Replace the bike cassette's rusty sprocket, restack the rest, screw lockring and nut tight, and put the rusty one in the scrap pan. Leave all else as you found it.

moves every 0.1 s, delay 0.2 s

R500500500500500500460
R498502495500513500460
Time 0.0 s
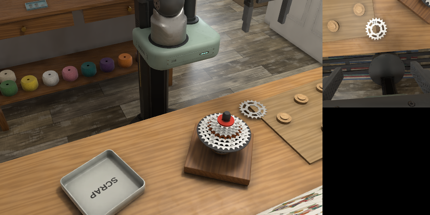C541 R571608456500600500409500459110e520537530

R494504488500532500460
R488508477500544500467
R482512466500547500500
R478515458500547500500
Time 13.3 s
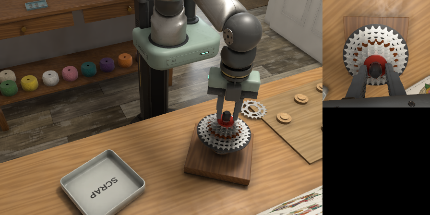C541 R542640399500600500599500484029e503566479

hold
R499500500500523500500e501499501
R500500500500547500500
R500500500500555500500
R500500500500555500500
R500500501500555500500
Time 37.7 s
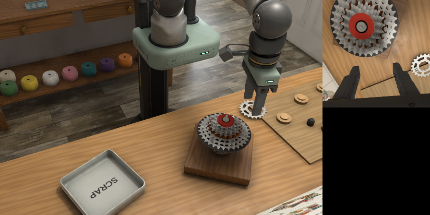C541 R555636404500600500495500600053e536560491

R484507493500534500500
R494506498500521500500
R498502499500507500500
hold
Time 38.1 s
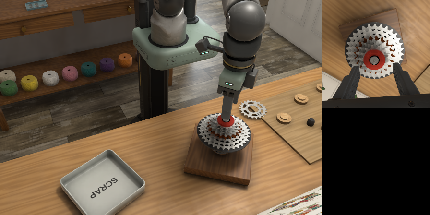C541 R542634399500600500543500590053e534562488

hold
hold
hold
hold
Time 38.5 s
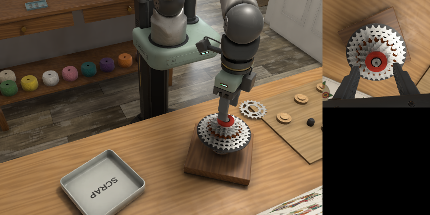C541 R541636399500600500554500584053e535562488

R500506500
R500512500
R500514500
R500513500
R500512500
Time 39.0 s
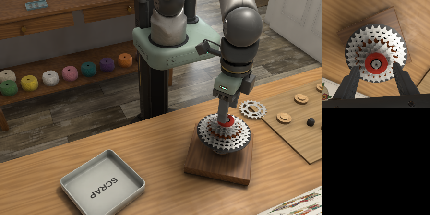C541 R541638399500600500554500584053e535563487

R500509500
hold
R500501500
R500500500500500500460
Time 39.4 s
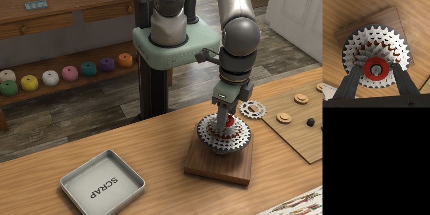C541 R541643399500600500554500584053e535564486

R500500500500500500460
R500500500500500500460
R500500500500500500490
R500500500500500500490
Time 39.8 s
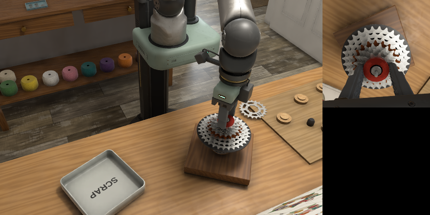C541 R541643399500600500554500584041e535564486

R500500500500500500490
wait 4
R500500500500476500500
R500500500500452500500
R500500500500443500500
R500500500500442500500
R500500500500443500500
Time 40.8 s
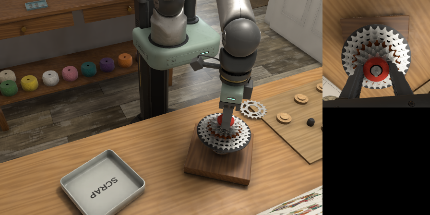C541 R541643399500600500522500598041e533563486

R500500500500444500500
R500500500500443500500
R500500500500443500500
R500500500500443500500
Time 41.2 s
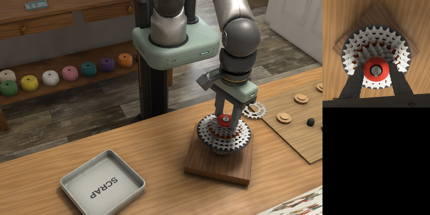C541 R541643399500600500431500572041e528562485

R500500500500443500500
R501500499500443500500
R501500499500443500500
R501500499500444500500
